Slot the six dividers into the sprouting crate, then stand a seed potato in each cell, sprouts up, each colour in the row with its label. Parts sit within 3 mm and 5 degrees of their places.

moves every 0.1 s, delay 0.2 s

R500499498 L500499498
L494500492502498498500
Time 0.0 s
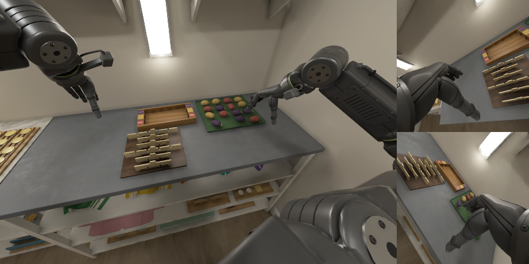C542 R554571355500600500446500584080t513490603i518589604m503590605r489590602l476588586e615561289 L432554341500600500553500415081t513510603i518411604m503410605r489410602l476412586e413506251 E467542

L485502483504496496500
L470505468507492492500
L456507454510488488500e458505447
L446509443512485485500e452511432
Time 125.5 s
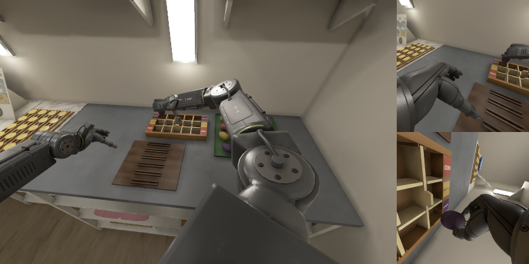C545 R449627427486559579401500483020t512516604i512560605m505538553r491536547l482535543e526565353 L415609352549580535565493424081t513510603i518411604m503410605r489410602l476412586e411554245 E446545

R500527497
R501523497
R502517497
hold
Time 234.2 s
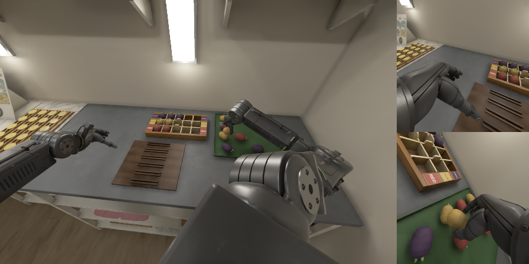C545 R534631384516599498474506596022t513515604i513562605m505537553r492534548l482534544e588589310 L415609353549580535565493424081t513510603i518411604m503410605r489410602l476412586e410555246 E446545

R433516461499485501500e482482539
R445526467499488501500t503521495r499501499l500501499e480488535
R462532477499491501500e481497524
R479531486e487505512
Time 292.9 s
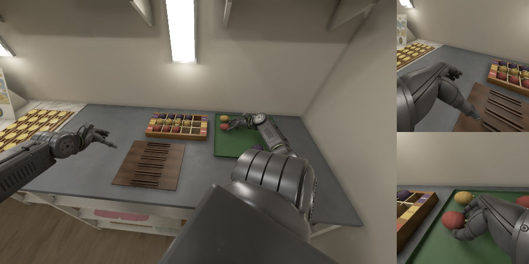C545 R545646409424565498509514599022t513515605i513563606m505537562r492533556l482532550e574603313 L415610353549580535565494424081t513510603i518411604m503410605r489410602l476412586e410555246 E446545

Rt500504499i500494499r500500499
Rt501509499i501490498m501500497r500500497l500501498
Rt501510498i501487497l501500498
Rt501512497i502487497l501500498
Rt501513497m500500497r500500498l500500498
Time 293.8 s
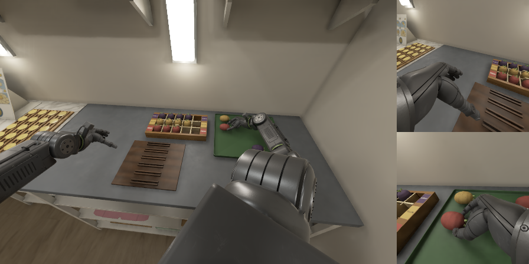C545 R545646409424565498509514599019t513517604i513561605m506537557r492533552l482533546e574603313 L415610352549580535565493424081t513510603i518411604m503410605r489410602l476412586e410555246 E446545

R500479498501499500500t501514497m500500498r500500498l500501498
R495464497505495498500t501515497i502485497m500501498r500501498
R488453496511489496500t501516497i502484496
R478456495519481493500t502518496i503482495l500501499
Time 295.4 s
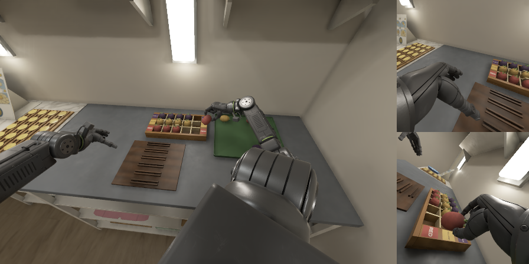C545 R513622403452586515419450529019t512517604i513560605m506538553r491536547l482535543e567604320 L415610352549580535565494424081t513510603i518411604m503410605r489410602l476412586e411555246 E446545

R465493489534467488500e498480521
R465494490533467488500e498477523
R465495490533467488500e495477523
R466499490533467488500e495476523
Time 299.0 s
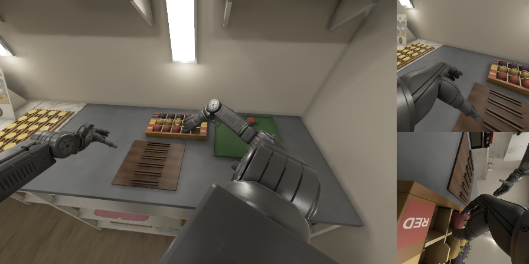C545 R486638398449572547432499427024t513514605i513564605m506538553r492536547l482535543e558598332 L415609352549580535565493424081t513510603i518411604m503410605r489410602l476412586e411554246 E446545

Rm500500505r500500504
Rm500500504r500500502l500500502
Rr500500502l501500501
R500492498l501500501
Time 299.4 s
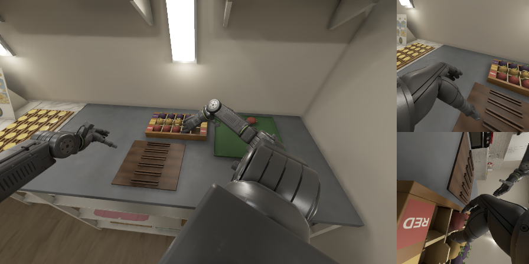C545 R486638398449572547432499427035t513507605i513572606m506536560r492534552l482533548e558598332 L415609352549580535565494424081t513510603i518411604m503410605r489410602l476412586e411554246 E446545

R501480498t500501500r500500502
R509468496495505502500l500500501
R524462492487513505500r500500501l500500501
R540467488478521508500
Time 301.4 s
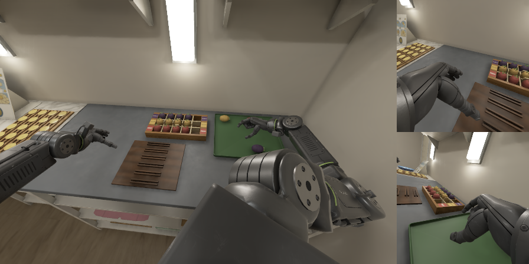C545 R560625377438578502461467586034t513507605i513572606m506536562r492534556l482533550e592595283 L415609353549580536565494424081t513510603i518411604m503410605r489410602l476412586e410555246 E446545

R559512482468532512500e499501487
R547520484472527510500e500500491
R529527489481519506500e499502496
R513527493489510503500
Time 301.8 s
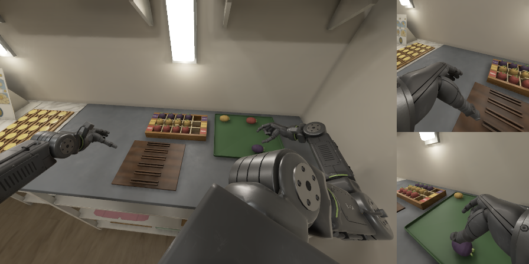C545 R580628371427568499499500600034t513507605i513572606m506536562r492534556l482533550e592596277 L415610353549580536565494424081t513510603i518411604m503410605r489410602l476412586e410555246 E446545

R504518496
hold
hold
hold
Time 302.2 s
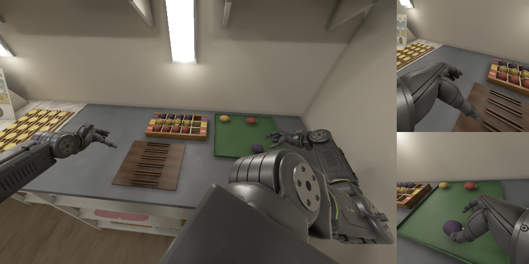C545 R585636369424565500511514598034t513507605i513572606m506536562r492534556l482533550e591597277 L415610353549580535565493424081t513510603i518411604m503410605r489410602l476412586e410555246 E446545

hold
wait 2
R496510499
R492522499
R489529499
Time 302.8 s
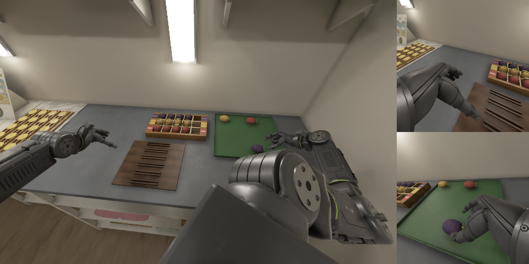C545 R584638369424565499511514598034t513507605i513572606m506536562r492534556l482533550e591598277 L415609353549580536565494424081t513510603i518411604m503410605r489410602l476412586e410555246 E446545

R488527499500499500500
R492518499
hold
hold
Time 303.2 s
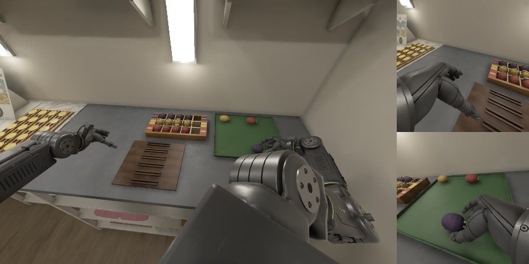C545 R581646369424565499510514598034t513507605i513572606m506536562r492534556l482533550e588602278 L415610353549580535565493424081t513510603i518411604m503410605r489410602l476412586e410555246 E446545

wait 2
Rt500504500i500496500
hold
Rt500504500i500495500
Rt500504500i500495500
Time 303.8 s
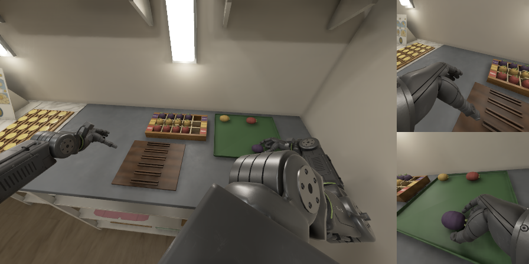C545 R581646370424565499510514598031t513509605i513570606m506536562r492534556l482533550e587602278 L415610353549580536565494424081t513510603i518411604m503410605r489410602l476412586e410555246 E446545

Rt500504500i500495500
Rt500504500i500495500
Rt500504500i500495500
Rt500504500i500495500
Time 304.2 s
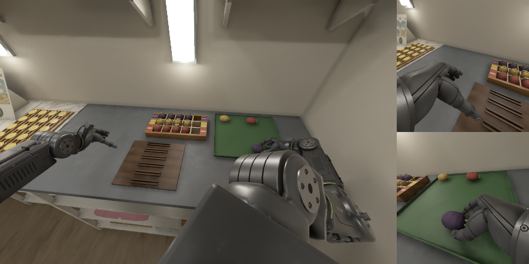C545 R581646370424565499510514598024t513514605i513564606m506536562r492534556l482533550e587602278 L415610353549580536565494424081t513510603i518411604m503410605r489410602l476412586e410555246 E446545

Rt500502499i500497499
Rt500508498i500492498m500500498r500500498l500500499
Rt500511498i501489497m500500497l501500498
Rt500512498r500500497
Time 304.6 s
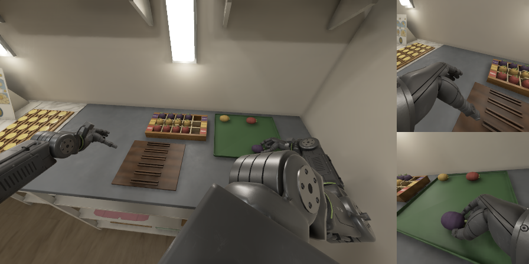C545 R581646370424565499510514598020t513515604i512561605m506536561r492534555l482533549e587602278 L415610353549580535565494424081t513510603i518411604m503410605r489410602l476412586e410555246 E446545

Rt501512498i502489498m500500497l501500498
Rt501513498i501488498r500500498l500500498
Ri501488498m500500497r500500498l500500498
Ri501487497r500500498l500500498
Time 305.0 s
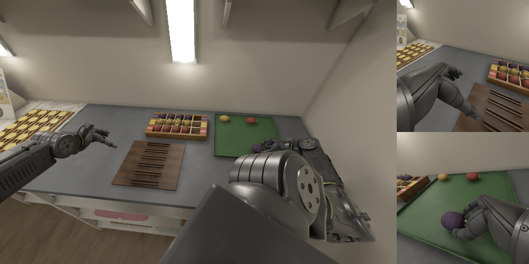C545 R581646370424565499510514598019t512516604i513560605m506536558r492533552l483533547e587602278 L415610353549580536565494424081t513510603i518411604m503410605r489410602l476412586e410555246 E446545

R500495499t501514498i502487497m500500497r500500498
R500487498t501514497r500500498l500501498
R498473500502499499500i502486497m500500498r500501498
R493457503505496498500t502515497m500501498
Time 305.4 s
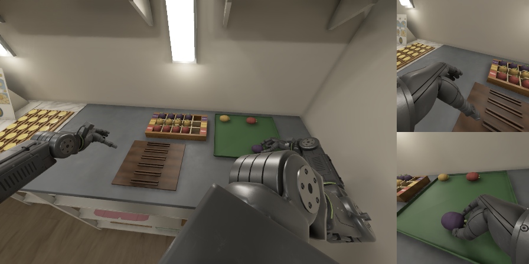C545 R581644369424565499510514598019t512517604i513560605m506536555r492533549l482534544e588602278 L415610353549580535565493424081t513510603i518411604m503410605r489410602l476412586e410555246 E446545

R482453511511489494500t502516497i502484496r500501499l500501499
R467460520520480490500t502518496i503482495
R456471527526473487500t502519495i503481494r500501499
R450479531530469485500
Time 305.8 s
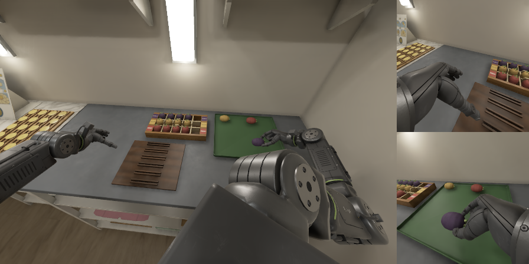C545 R574630374430572498496499600019t512517604i513560605m506537553r492534548l482535543e590599279 L415609353549580536565494424081t513510603i518411604m503410605r489410602l476412586e410555246 E446545

R449482531531469484500e489507537
R449484531532469484500e488505539
R449485530532469484500r499501499
R449486530531468484500
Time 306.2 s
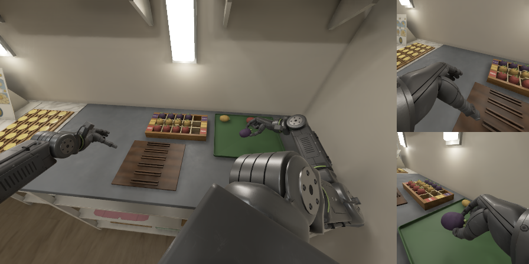C545 R559626384443582502462472588019t512517604i513559605m506537553r492535548l482535543e587601290 L415610353549580535565493424081t513510603i518411604m503410605r489410602l476412586e410555246 E446545

R449487530531468484500
R449488530531468484500
R449489530532469484500
R449490530532469484500
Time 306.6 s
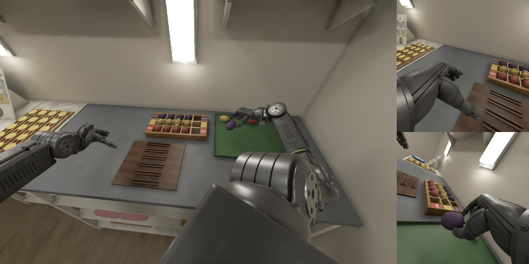C545 R540622397459590516424456548019t513517604i513559605m506537553r491536547l482535543e581601305 L415610353549580535565494424081t513510603i518411604m503410605r489410602l476412586e410555246 E446545

R450492529532469484500
R450493529531469484500e475482547
R450495529531469484500e472479546
R450495529531468484500e468478545
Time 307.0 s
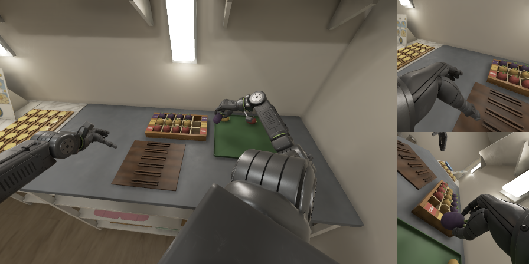C545 R523620408466587535407464501019t513517604i513559605m506537553r491536547l482535543e573598321 L415610352549580536565494424081t513510603i518411604m503410605r489410602l476412586e410555246 E446545

R451498529531469484500e463479543
R453502528531470485500
R462509523526475487500
R474519515518482491500
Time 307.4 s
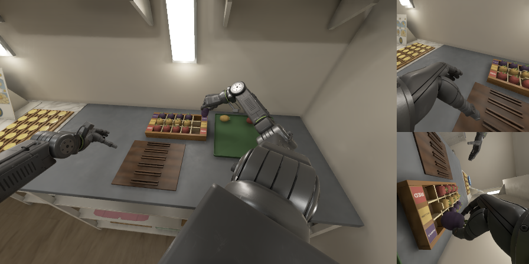C545 R508619418466579551409485462019t513517604i513559605m506537553r491536547l482535543e562590335 L415609352549580535565494424081t513510603i518411604m503410605r489410602l476412586e410554245 E446545

R486521507510490495500
R494515501
hold
R500501498
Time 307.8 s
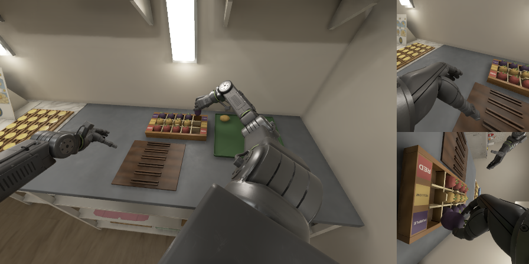C545 R502626423463573557416500446019t513517604i513559605m506537553r491536547l482535543e553589340 L415609352549580535565493424081t513510603i518411604m503410605r489410602l476412586e411554245 E446545

hold
R500499498
hold
hold
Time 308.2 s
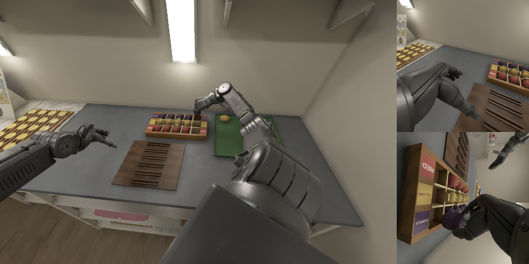C545 R502626423463573557416500446019t513517604i513559605m506537553r491536547l482535543e553590340 L415609352549580535565493424081t513510603i518411604m503410605r489410602l476412586e411554245 E446545

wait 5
R500507497
R500517498499500501500
R500525498
R500528498
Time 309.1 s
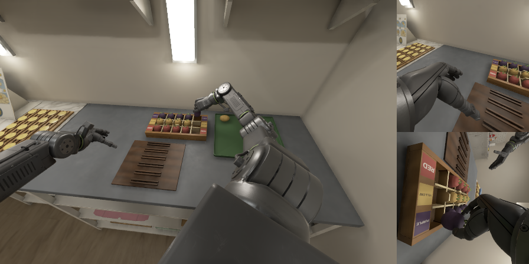C545 R502629423463573557416499446019t513517604i513559605m506537553r491536547l482535543e552590340 L415609352549580536565494424081t513510603i518411604m503410605r489410602l476412586e410554245 E446545

R500524497
R500517497
R500509498
hold
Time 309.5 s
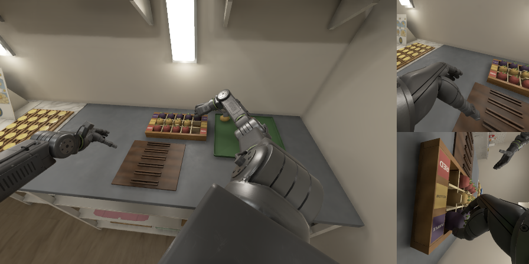C545 R501637423462573557416498446019t513517604i513559605m506537553r491536547l482535543e548592340 L415609352549580535565493424081t513510603i518411604m503410605r489410602l476412586e411554245 E446545

hold
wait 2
Rt500510498i501491498
Rt501500500i500499500
Rt500499500i500501500
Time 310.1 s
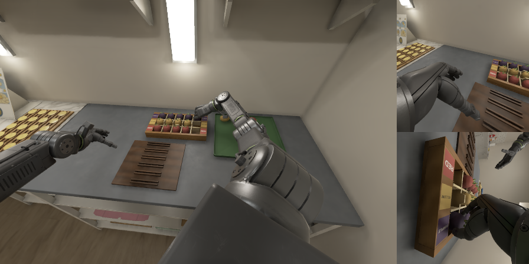C545 R501638423463573557416499446019t513517604i513559605m506537553r491536547l482535543e547592340 L415609352549580536565494424081t513510603i518411604m503410605r489410602l476412586e411554246 E446545

Rt500499500i500501500
Rt500498500i500502500
Rt500498500i500502500
Rt500492500i500509500m500499504r500500502l500500501
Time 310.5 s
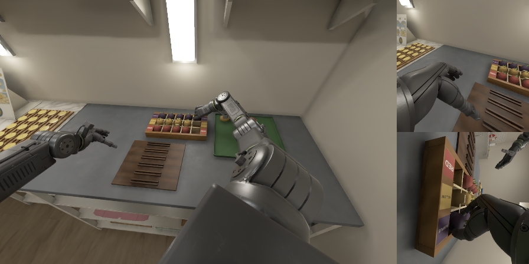C545 R501638423463573557416499446023t512514604i512562605m506537553r491536547l482535543e547592340 L415609352549580535565493424081t513510603i518411604m503410605r489410602l476412586e411554245 E446545

Rm500499506r500499503l500498504
Rt500495500m500499506r500498506l500499503
Rm500500505
Rr500500503l500500501
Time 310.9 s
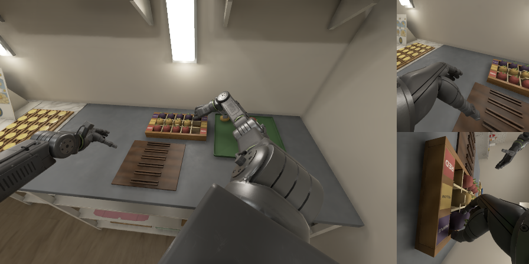C545 R501638423463573557416499446033t512507604i512571605m506536558r491535550l482533546e547592340 L415609352549580535565493424081t513510603i518411604m503410605r489410602l476412586e411554245 E446545

Rm500500502r500500502l500500501
R501491497
R501479497499501500500m500500501r500500502l501500501
R507468498495506503500l501500501
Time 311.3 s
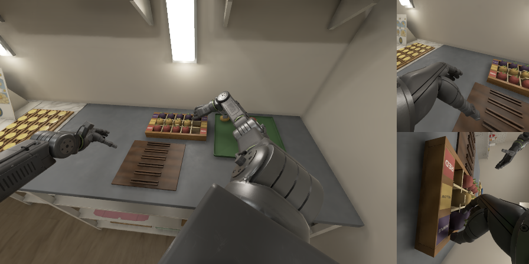C545 R501638423463573557416499446034t512507604i512571605m506536561r491534554l481534547e547592340 L415609352549580535565493424081t513510603i518411604m503410605r489410602l476412586e411554245 E446545

R516464500488516508500l500500501
R525468501481525512500l500500501
R531478502476531515500l500500501
R534487503474534517500e523501488
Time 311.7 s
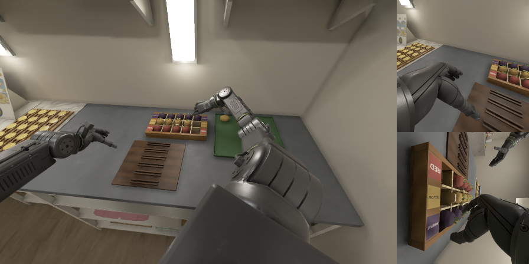C545 R505629423465576555411490456034t512507604i512571605m506536562r491534555l482534548e554591339 L415609352549579535565493424081t513510603i518411604m503410605r489410602l476412586e411554245 E446545

R536493503473536518500
R536495503473536517500
R537497503473536517500
R537498503474536517500
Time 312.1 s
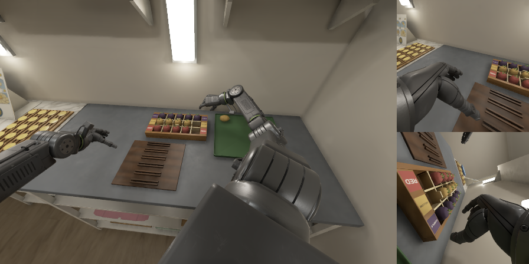C545 R518625424469586541407463507034t512507604i512571605m506536562r491534555l482534549e562592334 L415609352549580535565493424081t513510603i518411604m503410605r489410602l476412586e410554245 E446545

R537499503474536517500
R537500503473536517500
R537501504473536517500
R537501504473536517500
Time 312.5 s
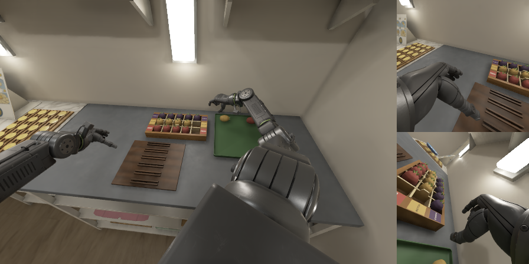C545 R530625425465590526429456556034t512507604i512571605m506536562r491534555l482534549e569593329 L415609352549580535565493424081t513510603i518411604m503410605r489410602l476412586e410554245 E446545

R537502503473536516500e518487494
R536505503473536516500e516485496
R535509503474535516500e512486499
R529517502478530514500e505492501
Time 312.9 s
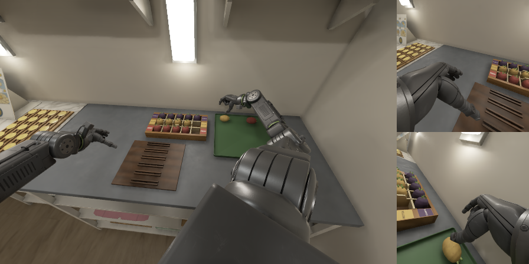C545 R542626427456588514468470590034t512507604i512571605m506536562r491534555l482534549e575589326 L415609352549580535565493424081t513510603i518411604m503410605r489410602l476412586e410555245 E446545

R519525501484522510500
R509524500491513505500
R503516499496506502500
hold
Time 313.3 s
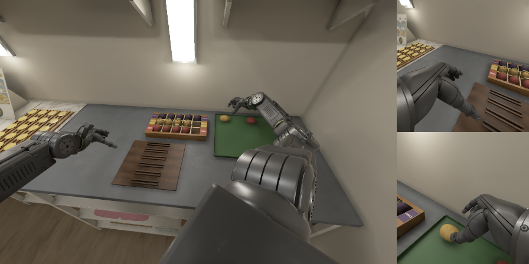C545 R549633428447584509499488599034t512507604i512571605m506536562r491534555l482534549e575588327 L415609352549580536565494424081t513510603i518411604m503410605r489410602l476412586e410555246 E446545

hold
hold
hold
hold
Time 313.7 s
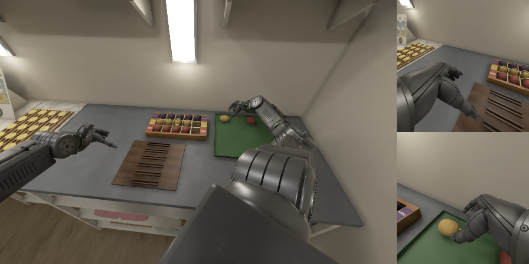C545 R550635428447584509501489599034t512507604i512571605m506536562r491534555l482534549e575589327 L415609352549580535565494424081t513510603i518411604m503410605r489410602l476412586e410554245 E446545

hold
R498506499500499500500
R496513500500497500500
R494521500
R493523500500497500500
R494522499
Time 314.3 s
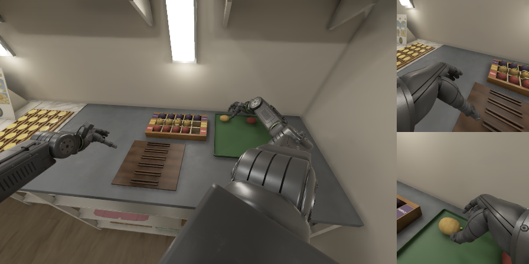C545 R548640428446584508498489599034t512507604i512571605m506536562r491534555l482534549e572591328 L415609352549580536565494424081t513510603i518411604m503410605r489410602l476412586e410554246 E446545

R495517498
R497510498
hold
R499500498
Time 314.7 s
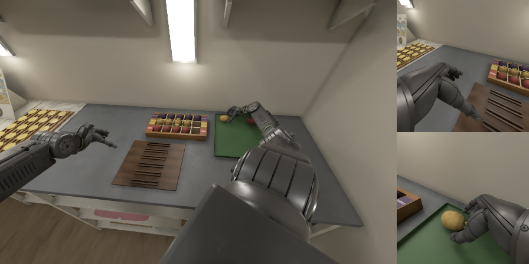C545 R547646428446584507497490599034t512507604i512571605m506536562r491534555l482534549e567593330 L415609352549580535565494424081t513510603i518411604m503410605r489410602l476412586e410554245 E446545

hold
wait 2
Rt500505500i500495500l501499501
hold
Rt500505500i500495500
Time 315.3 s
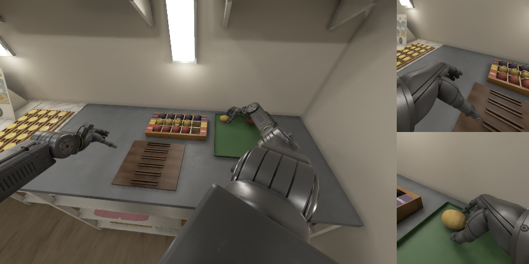C545 R547646428446584507497490599034t512507604i512571605m506536562r491534555l482533549e566593330 L415609352549580535565493424081t513510603i518411604m503410605r489410602l476412586e410554245 E446545

Rt500504500i500495500
Rt500504500i500495500
Rt500504500i500495500
Rt500504500i501500500
